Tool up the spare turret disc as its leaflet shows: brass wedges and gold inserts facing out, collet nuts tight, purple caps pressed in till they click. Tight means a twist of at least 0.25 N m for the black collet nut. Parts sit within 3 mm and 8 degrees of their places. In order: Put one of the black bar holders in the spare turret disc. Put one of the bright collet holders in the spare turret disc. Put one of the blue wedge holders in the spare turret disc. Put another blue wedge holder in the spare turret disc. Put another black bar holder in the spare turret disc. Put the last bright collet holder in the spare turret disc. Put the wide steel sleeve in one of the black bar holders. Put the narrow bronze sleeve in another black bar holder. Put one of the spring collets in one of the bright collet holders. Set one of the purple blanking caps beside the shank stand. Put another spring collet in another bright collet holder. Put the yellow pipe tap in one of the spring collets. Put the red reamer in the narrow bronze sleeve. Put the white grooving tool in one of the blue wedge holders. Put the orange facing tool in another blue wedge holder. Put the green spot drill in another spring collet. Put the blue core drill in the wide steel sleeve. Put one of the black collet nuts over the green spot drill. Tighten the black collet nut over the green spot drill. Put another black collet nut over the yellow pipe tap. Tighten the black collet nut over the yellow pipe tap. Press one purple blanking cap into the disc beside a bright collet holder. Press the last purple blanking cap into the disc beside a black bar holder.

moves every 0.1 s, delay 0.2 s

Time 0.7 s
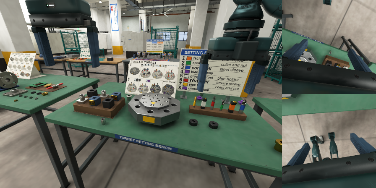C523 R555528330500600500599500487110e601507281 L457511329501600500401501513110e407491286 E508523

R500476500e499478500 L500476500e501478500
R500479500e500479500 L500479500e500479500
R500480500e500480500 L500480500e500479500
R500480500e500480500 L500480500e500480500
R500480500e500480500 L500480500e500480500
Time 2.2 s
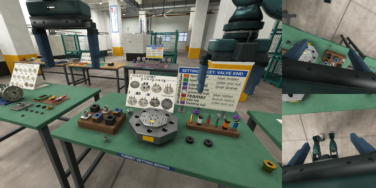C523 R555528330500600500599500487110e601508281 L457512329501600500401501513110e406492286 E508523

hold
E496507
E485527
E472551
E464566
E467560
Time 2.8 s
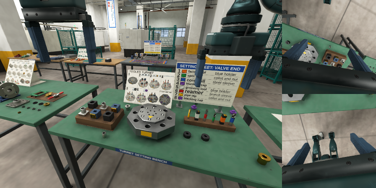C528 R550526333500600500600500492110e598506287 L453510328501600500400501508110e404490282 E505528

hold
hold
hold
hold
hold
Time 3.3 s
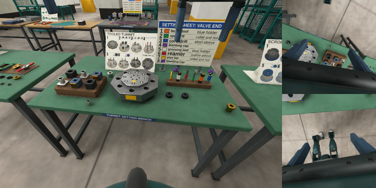C540 R538523340500600500600500504110e591502300 L442506324501600500400501496110e399486273 E498540

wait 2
B502500500
B510499498
B522497495
B535495492
B546493490
B555492488
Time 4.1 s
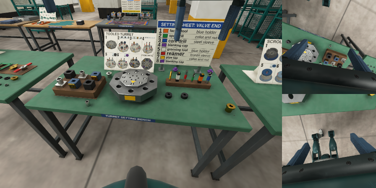C540 R538523340500600500600500504110e592502302 L442506323501600501400501496110e399486276 E498540

B561491487
B564491486
B565491486
B564491486
B560491487
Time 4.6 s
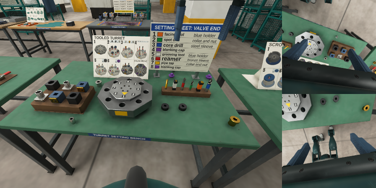C540 R538523340500600500600500504110e592502303 L442506324501600500400501496110e399486277 E498540

B554492488
B545493490
B535495493
B523497495
B511499498
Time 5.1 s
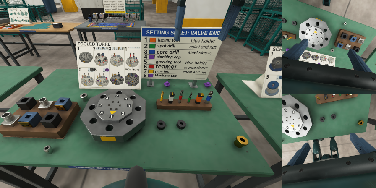C540 R538523340500600500600500504110e592502301 L442507324501600500400501496110e399486274 E498540

hold
hold
hold
hold
hold
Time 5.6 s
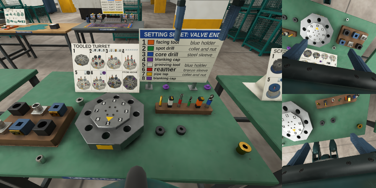C540 R538523340500600500600500504110e591502300 L442506324501600500400501496110e399486273 E498540

hold
hold
R505505498e507499495 L497506500500497500460
R513512494e516498488 L493514500500493500500
R525523489e529500479 L487526500500486500500
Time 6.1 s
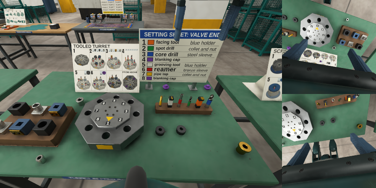C540 R539524340500600500600500504110e592502299 L441507323501600500400501495105e398487272 E498540

R534532485e538503472 L481538500500480500500
R541539481e543514470 L476547500500475500500
R544542479e544525470 L473552500500472500500
R546543479e542532469 L472554500500471500500
R547543480e538533466 L473555500500471500500
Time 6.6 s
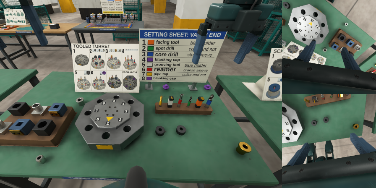C540 R557541332500600500600500504110e612508285 L431528323500600500409501458070e386495268 E498540

R546543480 L473555500500472500500
R545543480 L472554500500472500500
R543541480 L472554500500471500500
R539536482 L473554500500471501500
R528527487 L473554500500471501500e484536491
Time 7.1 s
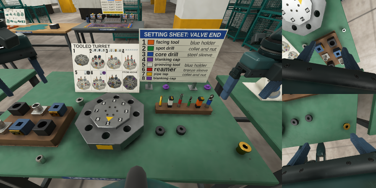C540 R581564321500600500600500504110e629526266 L417557323501600500443500418070e375510261 E498540

R518517492 L473554500500472500500e486536491
R508507497 L474551500500474500500e489533491
L478543500500477500500
L484531500501483500500
R500500500 L490519501501490500500
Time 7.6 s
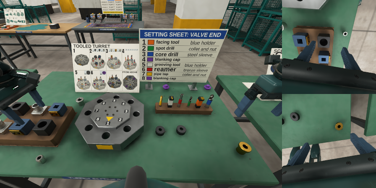C540 R590572317500600500600500504110e632533258 L403584323500600499488499401070e369527257 E498540

L496509500
L499503500500499500500
hold
hold
L498506505500499500500
L496513510
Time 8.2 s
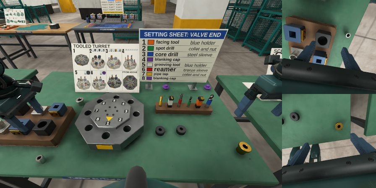C540 R590572317500600500600500504110e632533258 L401589323500600500497500400070e368529256 E498540

L495517513
L496516512500500501500
L498510507
hold
hold
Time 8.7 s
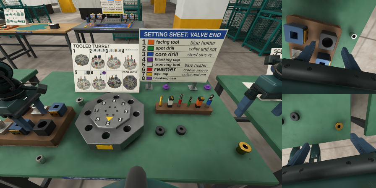C540 R590572317500600500600500504110e632532258 L399596328500600500499500400070e369529261 E498540

hold
hold
L500509501
L500519501500499499500
L500526500e499512502
L500526500
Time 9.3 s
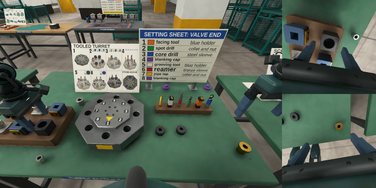C540 R590572317500600500600500504110e632533258 L399599328500600500499500400070e369529262 E498540

L499521500
L500513500
L500506500
hold
L500500500
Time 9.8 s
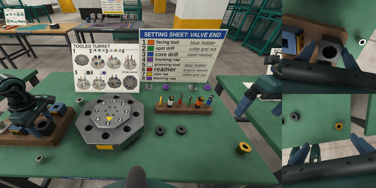C540 R590572317500600500600500504110e632533258 L398609328500600500499500400070e369533263 E498540

L500500500500500500460
L500500500500500500460
L500500500500500500460
L500500500500500500460
L500500500500500500490
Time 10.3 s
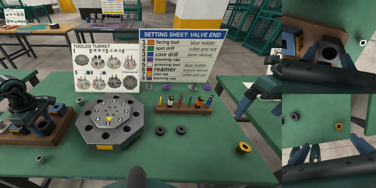C540 R590572317500600500600500504110e632533258 L398609328500600500499500400052e369533263 E498540

L500500500500500500490
L500500500500500500490
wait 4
L500494500
L500486500
L500471501
L501459501
L501449501
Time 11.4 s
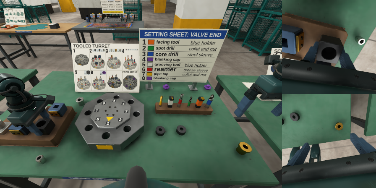C540 R590572317500600500600500504110e633532257 L398605328500600499499499400052e369532261 E498540

L504450501
L519462504
L537476507e510483520
L553486510e516481531
L561492511e521482537
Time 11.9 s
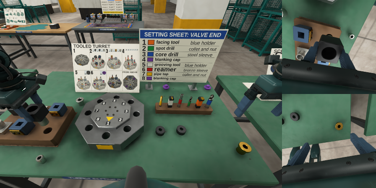C540 R590572317500600500600500504110e633532258 L406585330500600500499500400052e371527264 E498540

L565495511500501500500e526485541
L565495511e531486542
L565495512e536485541
L565495512e540487540
L565495512e544490538
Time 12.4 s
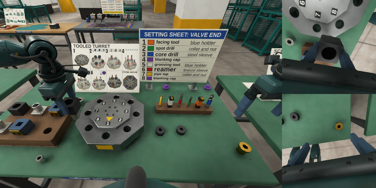C540 R590572317500600500600500504110e632532257 L439583336500600499498499400052e385519285 E498540

L565495512501500500500e547492535
L565495511e551494532
L565494512e553496528
L565495512e555498524
L562496512e555501520
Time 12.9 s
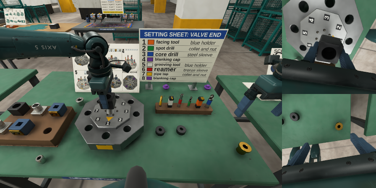C540 R590572317500600500600500504110e632532258 L473582342499600499498499400052e411515303 E498540

L545505508e542505514
L525513505e524508508
L509510503e509505503
L502502501
hold
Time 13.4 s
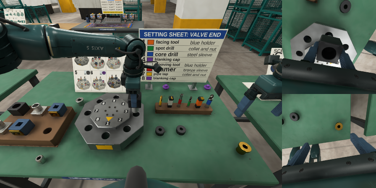C540 R590572317500600500600500504110e632532257 L493587346500600500498500400052e429518310 E498540

hold
hold
hold
L500501501
L501506501
L501509500
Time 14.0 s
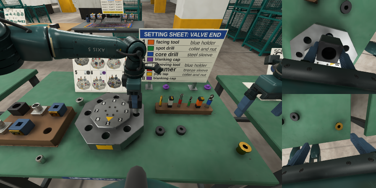C540 R590572317500600500600500504110e632532258 L493587347500600500499500400052e429518310 E498540

L501509500
L500512499
L500515499
L500520501
L500518501
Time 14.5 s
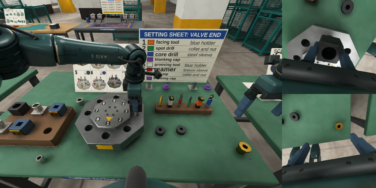C540 R590572317500600500600500504110e632533258 L493595347500600500498500400052e430522311 E498540

L500513501
L500508501
L500502501
hold
hold
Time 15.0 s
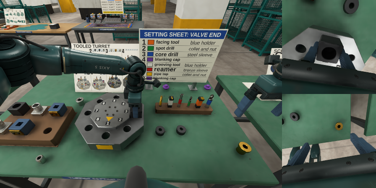C540 R590572317500600500600500504110e632533258 L493602347500600500498500400052e431526312 E498540

L500500501500500500514
L500500501500500500513
hold
L500499499500500500500
L499494499
L499486499
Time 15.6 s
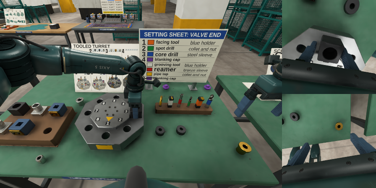C540 R590572317500600500600500504110e632533258 L493602347500600500498500400065e430526312 E498540

L499475499
L495467500
L477475501
L458488503500500500485e466490489
L444498504
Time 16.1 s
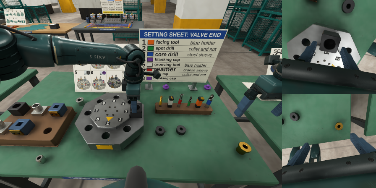C540 R590572317500600500600500504110e632533258 L489590347500600500498500400065e426520310 E498540

L440501504
L438503504
L438503505
L438503505
L438503504e466504477
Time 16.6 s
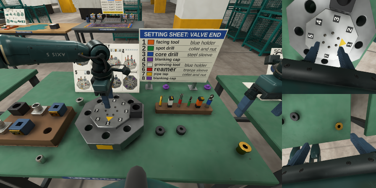C540 R590572317500600500600500504110e632533258 L458590349501600501498501400050e403520301 E498540

L438504504e469503476
L438503504
L438503504
L438503505
L438503505
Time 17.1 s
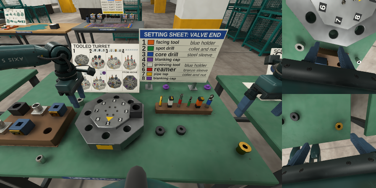C540 R590572317500600500600500504110e632533258 L425592351500600500498500400050e386524288 E498540

L438503504
L438503504e489505487
L439503504e492504490
L443502505e495505494
L450503504e498504498
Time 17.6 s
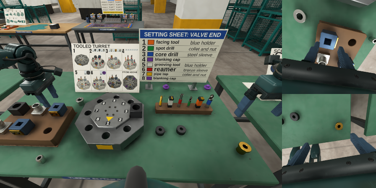C540 R590572317500600500600500504110e632533258 L392594353500600500498500400050e379527280 E498540

L464502503500500500500e500502500
L478501502e500504501
L490500501e500502500
hold
hold
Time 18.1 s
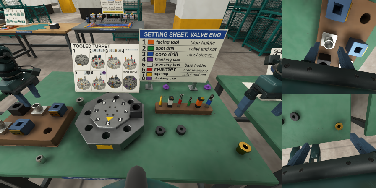C540 R590572317500600500600500504110e632533258 L375595354500600500498500400050e378529280 E498540

hold
L500509500
L499519500
L499526500
L500525501
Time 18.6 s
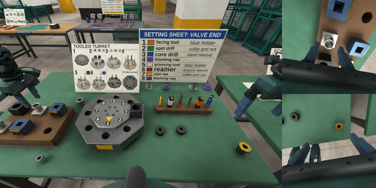C540 R590572317500600500600500504110e632533258 L375598354500600500498500400050e378531280 E498540

L500520500
L500513500
L500507500
hold
hold
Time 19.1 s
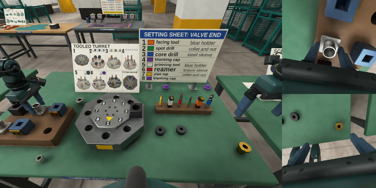C540 R590572317500600500600500504110e632533258 L375607354500600500498500400050e379534281 E498540

L500499500500500500460
L500499500500500500460
L500500500500500500460
L500500500500500500462
hold
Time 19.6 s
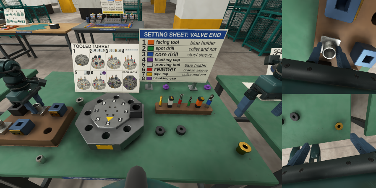C540 R590572317500600500600500504110e632533258 L375607354500600500498500400032e379534281 E498540

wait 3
L500494501
L500486501
L500471501
L501458500
L501449500
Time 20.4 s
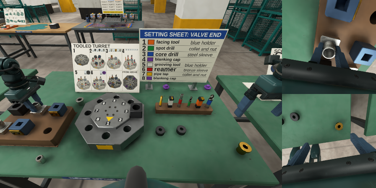C540 R590572317500600500600500504110e633532257 L375603354500600499498499400032e379533280 E498540

L504451499500499501500
L520464495500496500500e499484494
L540478490500492500500e498486492
L555489486500489500500e498490493
L562493484500488500500e500493497
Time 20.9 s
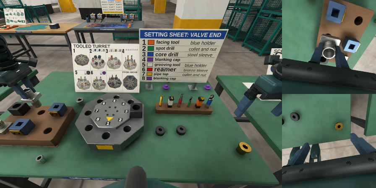C540 R590572317500600500600500504110e633533257 L383583352500600500504500400032e378525277 E498540

L565496483500487500500e503493502
L565496483500487500500e506492506
L566496484500487500500e510490511
L566496484500486499500e514489515
L566497483500486499500e518489519
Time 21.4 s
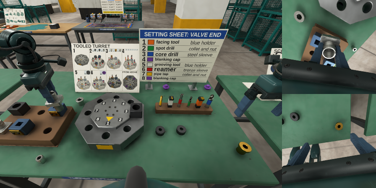C540 R590572317500600500600500504110e632532258 L417582344499600500527500404032e380521279 E498540

L565496483500487500500e522489522
L565496483500487500500e527486524
L565497484500487500500e532485525
L565497484500487500500e536485525
L565496484500487500500e541486525
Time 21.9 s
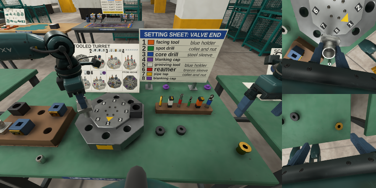C540 R590572317500600500600500504110e632532258 L451581335499600500550500413032e393514291 E498540

L565496483500486500500e545487524
L561497484501487500500e546489521
L545506488500491499500e536497516
L526514494500495499500e522504511
L509512498e509504505
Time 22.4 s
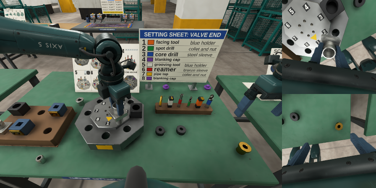C540 R590572317500600500600500504110e632533258 L482581327499600500567500426032e414509302 E498540

hold
L500498500500499500500
L500497500
hold
L499498500
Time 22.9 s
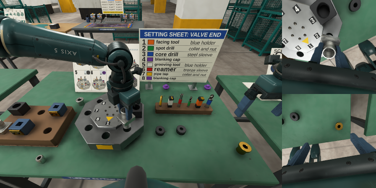C540 R590572317500600500600500504110e632532258 L485585327500600499569500428032e417510304 E498540

L499502499
L499507499
L499510499
L500511500
L500514500
L500516499
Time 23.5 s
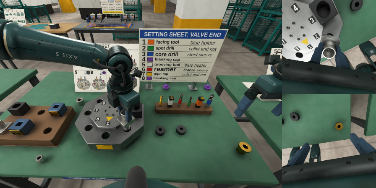C540 R590572317500600500600500504110e632532258 L485589327500600499569500428032e417512305 E498540

L499519499
L499518500
L499515500
L499510500
L499504500
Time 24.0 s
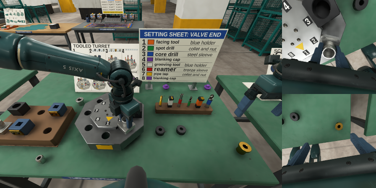C540 R590572317500600500600500504110e632532258 L485599327500600499569499428032e418517307 E498540

L499502500
hold
hold
L499502500500500501514
L499501500500500501513
hold
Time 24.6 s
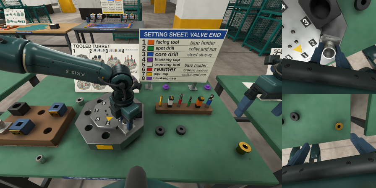C540 R590572317500600500600500504110e632533258 L485600327500600499569499428033e418518307 E498540

L500498500
L500493500
L500485500
L498475500500499500500
L494469501500498500500e492483491
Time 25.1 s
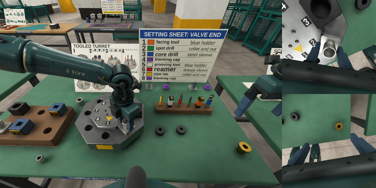C540 R590572317500600500600500504110e632532258 L485598327499600499569500428045e418516307 E498540

L477478507500494500500e481486487
L459492513500489500525e469497485
L447502517500486500500e461505482
L443505518500485500500e461507480
L443506519500485500500e465508480
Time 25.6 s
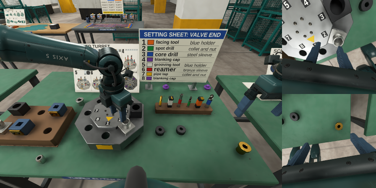C540 R590572317500600500600500504110e632533258 L473589330500600500577500436051e406512300 E498540

L443505519500485500500
L442506519500485500500
L442506518500484501500
L442506518500484501500
L443505519501485500500e483507484
